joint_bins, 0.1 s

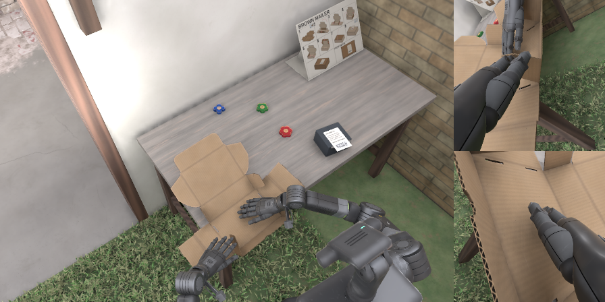R joints 47 24 -49 105 46 -75 3, 476 -22 772, 0 -1 -100, 61 79 -1, 30, tips 56 104 74, 27 143 97, 4 153 103, -18 145 97, -40 123 85. L joints 9 55 -1 125 84 -70 -30, 378 237 825, 8 -14 -99, -48 87 -16, 29, tips 56 -104 75, 26 -142 98, 4 -154 102, -18 -145 97, -40 -123 85. Torso joints 216. Base. Camera -31 385 2153, 52 -26 -81, -48 -87 -3

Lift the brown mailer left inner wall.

128 128 128 128 128 128 128 39 128 128 128 128 128 128 128 128 128 128 128 128 128 128 128 100 122 153 135 126 135 127 79 128 128 128 128 128 128 128 128 128 128 128 128 128 128 128 128 128 128 128
